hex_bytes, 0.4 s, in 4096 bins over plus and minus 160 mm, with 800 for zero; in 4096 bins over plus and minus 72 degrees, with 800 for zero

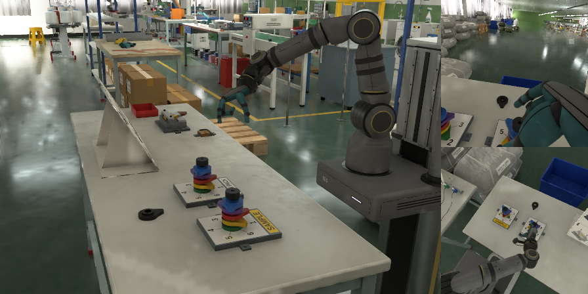R 37 351 1268, 7 78 -62, -99 0 -11, 45, tips 12 0 104, 12 79 105, 5 36 62. Base. Camera 585, 0 32 95, 100 0 0

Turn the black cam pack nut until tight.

done
